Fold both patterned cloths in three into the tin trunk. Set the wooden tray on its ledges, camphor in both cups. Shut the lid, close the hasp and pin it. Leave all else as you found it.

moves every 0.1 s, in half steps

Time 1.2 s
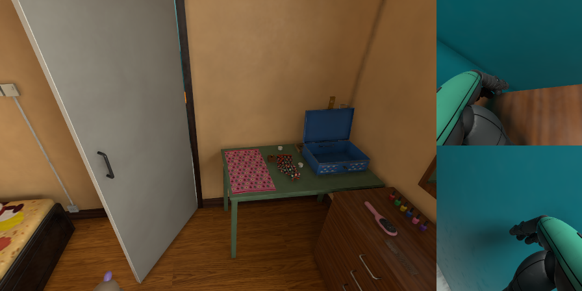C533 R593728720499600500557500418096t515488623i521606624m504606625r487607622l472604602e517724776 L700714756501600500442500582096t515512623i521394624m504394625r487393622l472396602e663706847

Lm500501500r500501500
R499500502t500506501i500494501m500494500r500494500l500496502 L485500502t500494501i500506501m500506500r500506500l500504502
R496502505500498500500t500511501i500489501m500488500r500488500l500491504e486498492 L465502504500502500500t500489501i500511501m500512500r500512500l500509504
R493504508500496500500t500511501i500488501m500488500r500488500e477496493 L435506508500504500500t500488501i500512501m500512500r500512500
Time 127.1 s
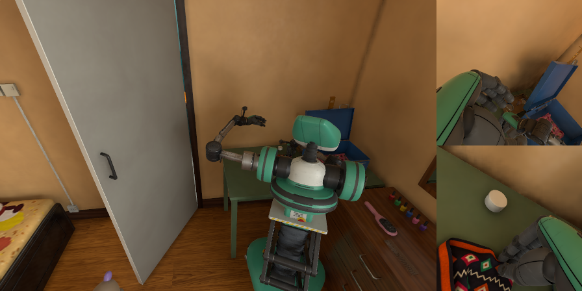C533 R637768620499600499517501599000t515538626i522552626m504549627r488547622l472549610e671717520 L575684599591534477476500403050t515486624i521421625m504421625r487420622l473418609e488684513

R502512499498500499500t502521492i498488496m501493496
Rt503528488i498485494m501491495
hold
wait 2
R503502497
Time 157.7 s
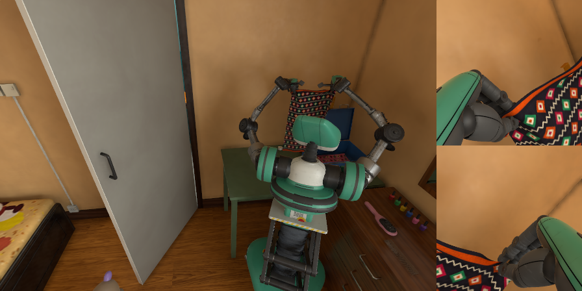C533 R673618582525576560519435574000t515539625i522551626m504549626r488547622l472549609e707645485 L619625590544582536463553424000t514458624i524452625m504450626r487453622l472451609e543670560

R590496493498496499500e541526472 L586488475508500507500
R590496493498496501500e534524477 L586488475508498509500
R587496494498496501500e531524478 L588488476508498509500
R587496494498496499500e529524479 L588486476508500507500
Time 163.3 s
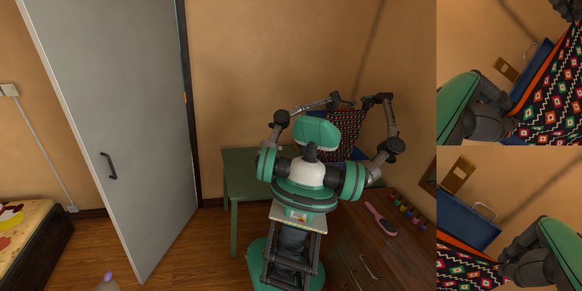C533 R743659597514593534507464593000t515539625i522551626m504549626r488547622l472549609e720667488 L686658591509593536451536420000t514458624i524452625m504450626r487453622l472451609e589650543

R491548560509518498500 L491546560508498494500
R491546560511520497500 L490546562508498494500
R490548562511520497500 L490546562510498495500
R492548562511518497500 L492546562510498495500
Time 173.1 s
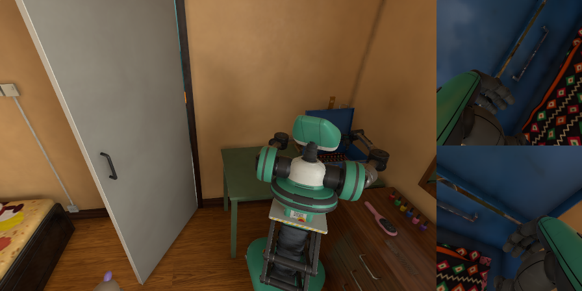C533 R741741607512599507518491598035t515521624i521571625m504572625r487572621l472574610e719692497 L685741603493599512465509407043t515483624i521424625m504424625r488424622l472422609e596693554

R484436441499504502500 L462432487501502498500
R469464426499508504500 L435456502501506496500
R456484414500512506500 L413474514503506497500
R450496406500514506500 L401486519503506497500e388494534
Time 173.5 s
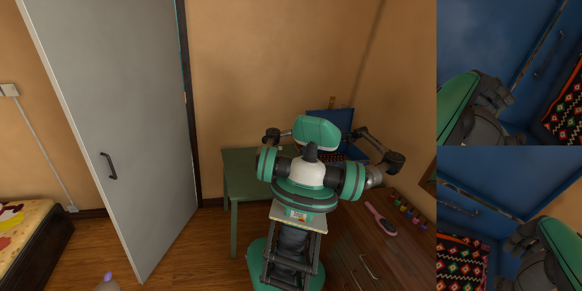C533 R735731593511599507524491597035t515521624i521571625m504572625r487572621l472574610e728688481 L673730602496599514462512408043t515482624i521424625m504424625r488424622l472422609e581689561

R449498402498514506500 L398488520501508496500
R449500402498512506500 L396488522501508496500
R449500404498512506500e517494420 L396488522501508496500
R449500404498514506500 L398488522501508496500
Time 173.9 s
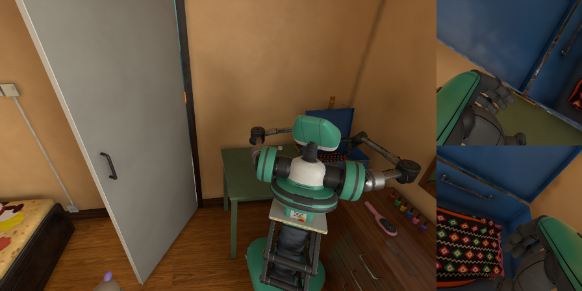C533 R725731573508599507533491594035t515521624i521571625m504572625r487572621l472574610e733688464 L652727606500599516457515411043t515482624i521424625m504424625r488424622l472422609e557689564

R447498403500514506500 L398488520503508497500
R447500401498514508500 L398490520503508497500e393502481
R449498404498514508500 L398488520504506495500e398498472
R456498416498512506500 L411488520501506496500e413500470
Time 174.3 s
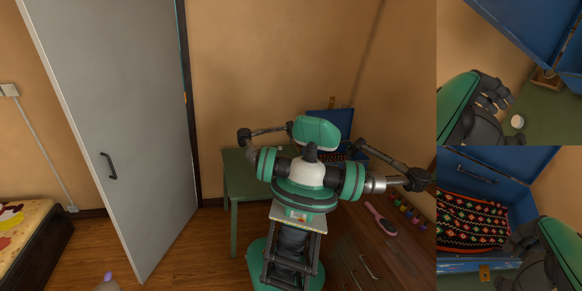C533 R714731553505600507543492590035t515521624i521571625m504572625r487572621l472574610e734689448 L631725611504598519453519414043t515482624i521424625m504424625r488424622l472422609e534690561

R467498436499508504500 L432490513501506496500e435500473
R479502458 L458498509
R490500483498502501500 L482498505
hold
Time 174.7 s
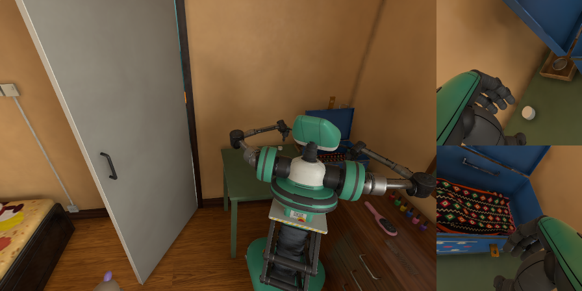C533 R709730543504600507547492588035t515521624i521571625m504572625r487572621l472574610e734689442 L621724613506598520451520415043t515482624i521424625m504424625r488424622l472422609e525690557

hold
L500498500
hold
hold
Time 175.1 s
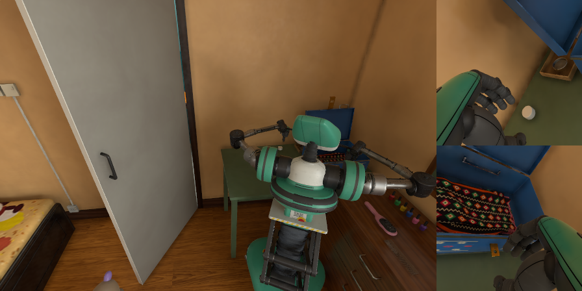C533 R709731543504600506547493588035t515521624i521571625m504572625r487572621l472574610e734689442 L621724613506598519451520415043t515482624i521424625m504424625r488424622l472422609e525690557

L500498500
hold
L498498499
L498498499
hold
B500500499
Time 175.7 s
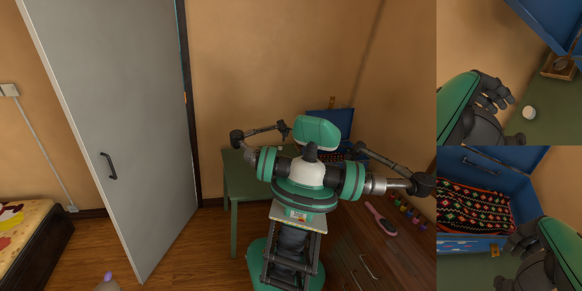C533 R709731543504600506547493588035t515521624i521571625m504572625r487572621l472574610e734689442 L621723613506598519451520415043t515482624i521424625m504424625r488424622l472422609e525690557

B500500492
B499499480
B498499466
B497499454
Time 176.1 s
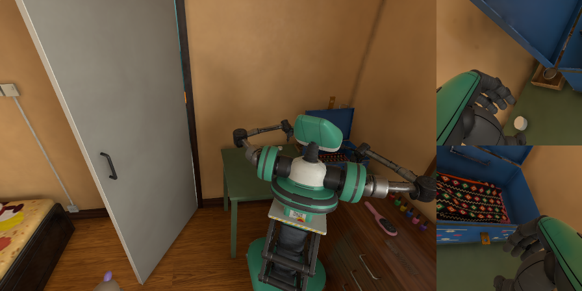C533 R715731535504600505553493584035t515521624i521571625m504572625r487572621l472574610e733689435 L632724611508598519445520419043t515482624i521424625m504424625r488424622l472422609e531690560

B497499442
B497498433
B496498427
B496498423
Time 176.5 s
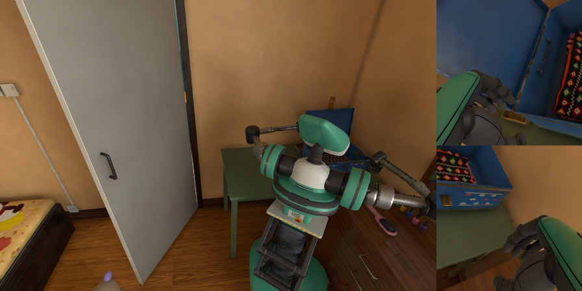C533 R729731510505600505569493572035t515521624i521571625m504572625r487572621l472574610e728689409 L663724600511598517431520431043t515482624i521424625m504424625r488424622l472422609e552690570

B496498423
B496498426
B496499432
B497499440
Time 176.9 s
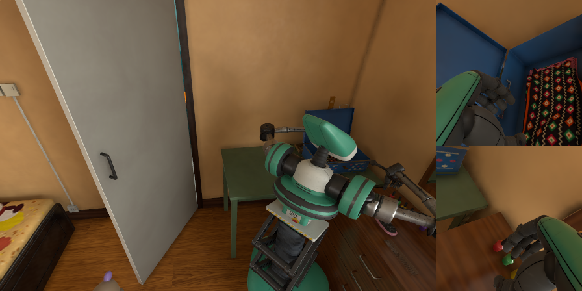C533 R738731481506600504582493557035t515521624i521571625m504572625r487572621l472574610e715689382 L692723583514598515418520447043t515482624i521424625m504424625r488424622l472422609e578690576

B497499452
B498499465
B499499479
hold
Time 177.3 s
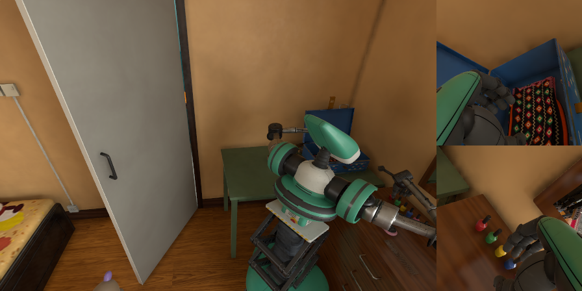C533 R740731468506600503587493549035t515521624i521571625m504572625r487572621l472574610e707689369 L703723573515598513413520454043t515482624i521424625m504424625r488424622l472422609e591690577

hold
hold
hold
hold
hold
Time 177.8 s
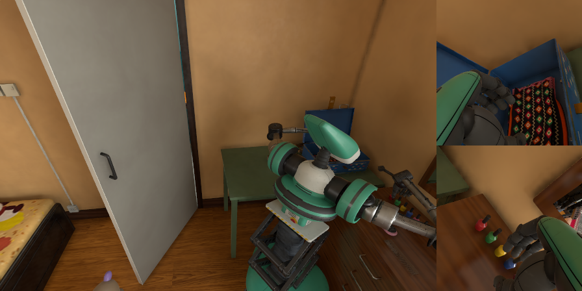C533 R740731468506600503587493549035t515521624i521571625m504572625r487572621l472574610e707689369 L703723574516598513413520454043t515482624i521424625m504424625r488424622l472422609e592690577

L480500511
L457502527501502498500
L431504544499506496500
L413504554499508496500
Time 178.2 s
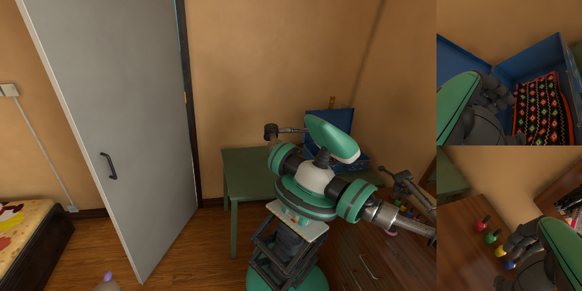C533 R740731468506600503587493549035t515521624i521571625m504572625r487572621l472574610e707689369 L697724577517598513413521455043t515482624i521424625m504424625r488424622l472422609e582691578

L404506559501506496500
L403506561501506496500
L404512559499506496500
L404516559499506496500
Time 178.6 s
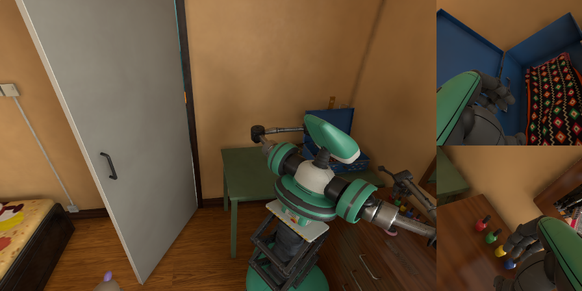C533 R740731468506600503587493549035t515521624i521571625m504572625r487572621l472574610e707689369 L675726591521597513412524460043t515482624i521424625m504424625r488424622l472422609e559691573

L404522559499506496500
L405526560499508496500
L407530561499506496500
L408530559501506496500
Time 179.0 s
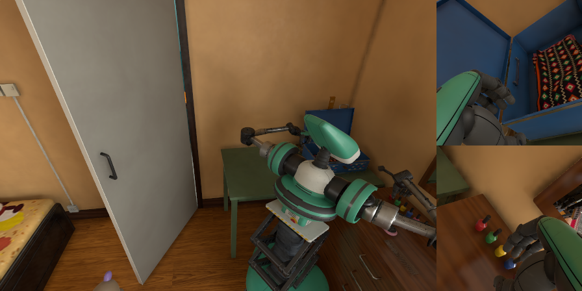C533 R740731468506600503587493549035t515521624i521571625m504572625r487572621l472574610e707689369 L656731603525596512411528464043t515482624i521424625m504424625r488424622l472422609e542690564

L406530558501506496500e449500460
L406528558501506496500e457504462
L406528558499508496500e467508470
L406530558499508496500e476510476
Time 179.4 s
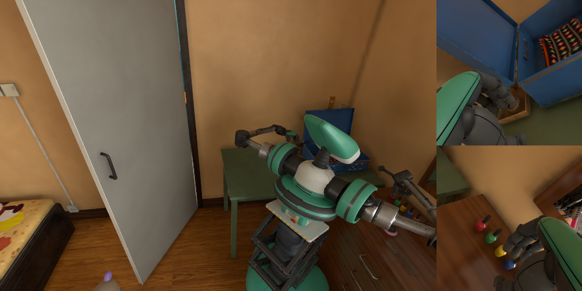C533 R740730468506600503587493549035t515521624i521571625m504572625r487572621l472574610e707689369 L636737616528595511410530468043t515482624i521424625m504424625r488424622l472422609e532690556

L406530558501508496500
L412528558501506496500
L441526554501506496500
L480524548
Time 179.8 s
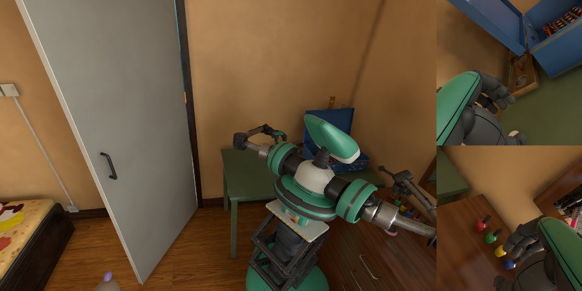C533 R740730468506600503587493549035t515521624i521571625m504572625r487572621l472574610e707689369 L619743627532594510410534472043t515482624i521424625m504424625r488424622l472422609e530693554

L536520542
L581516536500502500500
L606514531
L610514530
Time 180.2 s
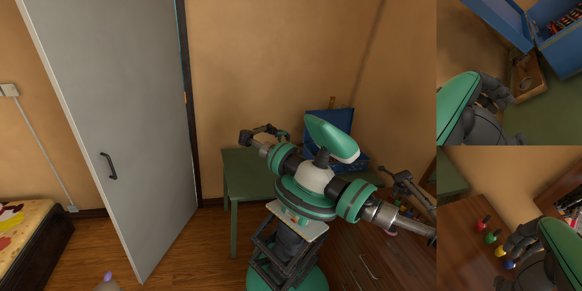C533 R740731468506600503587493549035t515521624i521571625m504572625r487572621l472574610e707689369 L632747635533594509410534474043t515482624i521424625m504424625r488424622l472422609e542693565

L610514530502498501500
L612514531
L612514531
L609512527
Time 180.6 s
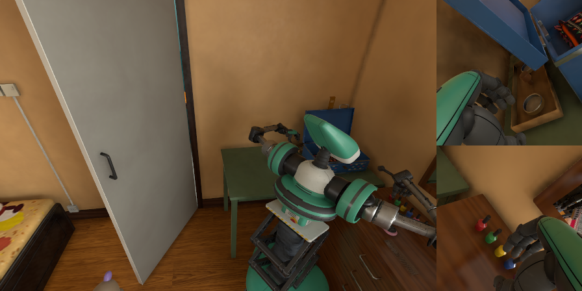C533 R740730468506600503587493549035t515521624i521571625m504572625r487572621l472574610e707689369 L655750642533594509410534474043t515482624i521424625m504424625r488424622l472422609e562693574

L589512522
L564508515
L533504508
L512500501
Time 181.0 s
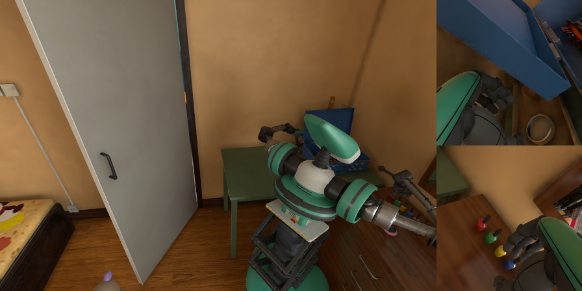C533 R740731468506600503587493549035t515521624i521571625m504572625r487572621l472574610e707689369 L668752646533594509410534474043t515482624i521424625m504424625r488424622l472422609e576695577

hold
hold
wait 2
L500500500
L502500501
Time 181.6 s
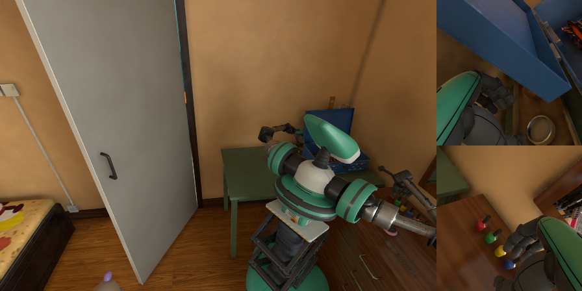C533 R740731468506600503587493549035t515521624i521571625m504572625r487572621l472574610e707689369 L669752646533594510410534474043t515482624i521424625m504424625r488424622l472422609e576695577

hold
hold
hold
L515514498e513518500
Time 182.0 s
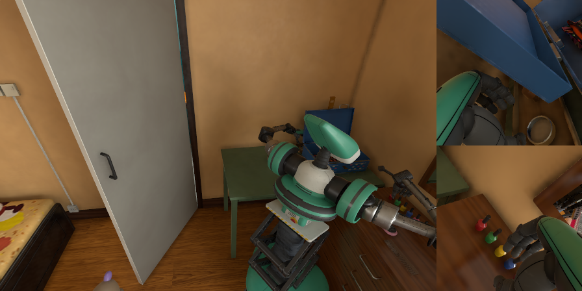C533 R740731468506600503587493549035t515521624i521571625m504572625r487572621l472574610e707689369 L669752646533594510410534474043t515482624i521424625m504424625r488424622l472422609e577696577

L530530496e527530500
L537544496e536536498
L532542497501502498500e536534498
L518540497e526530495
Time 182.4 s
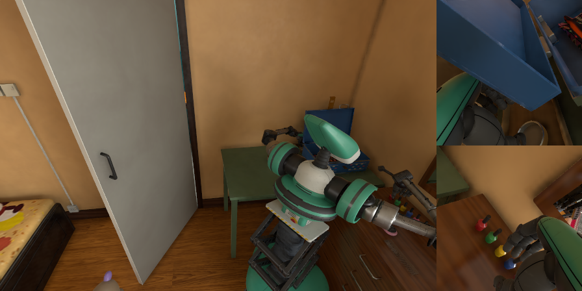C533 R740731468506600503587493549035t515521624i521571625m504572625r487572621l472574610e707689369 L676759645533594509410534474043t515482624i521424625m504424625r488424622l472422609e584702577

L502534499500500500500e512524495
L488520499e492516498
L478510496
L468500497
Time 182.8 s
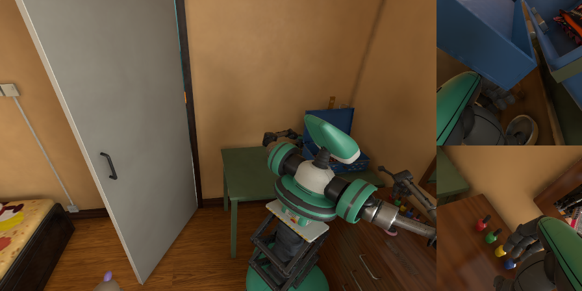C533 R740731468506600503587493549035t515521624i521571625m504572625r487572621l472574610e707689369 L674764645533594509410534474041t515481624i521424625m504424625r488424622l472422609e583706576

L459500496
L454500495t499501501
L454500495
L454500495t499502501
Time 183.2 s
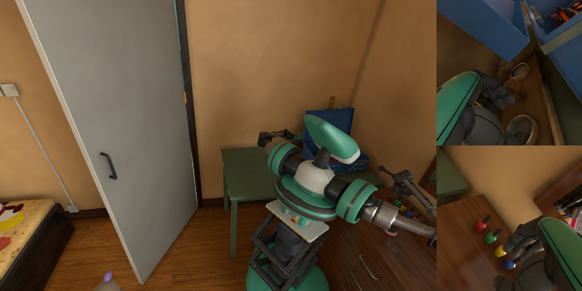C533 R740731468506600503587493549035t515521624i521571625m504572625r487572621l472574610e707689369 L665764644533594510410534474041t515480624i521424625m504424625r488424622l472422609e574705576

L454500495
L454500495
L456502495t500503500
L463502498
